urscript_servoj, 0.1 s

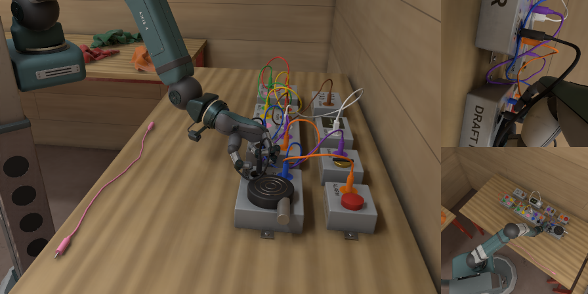R joints 71 55 98 -41 -66, 261 -668 64, -31 -79 -53, 91 -41 7, 11, tips 18 28 106, 18 66 108, 6 43 74. Torso joints 681. Base. Camera -237 -1177 481, 54 70 -46, 79 -61 0
servoj([1.2427, 0.9586, 1.7184, -0.7188, -1.1503])
rq_move(226)
set_thumb([0.018, 0.028, 0.106])
set_index([0.018, 0.066, 0.108])
set_middle([0.006, 0.043, 0.074])
set_torso([0.681])
set_base([0.000, 0.000, 0.0000])

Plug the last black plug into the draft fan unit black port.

servoj([1.2428, 0.9541, 1.7204, -0.7165, -1.1504])
set_thumb([0.018, 0.029, 0.106])
set_index([0.018, 0.065, 0.108])
set_base([0.000, 0.000, -0.0001])
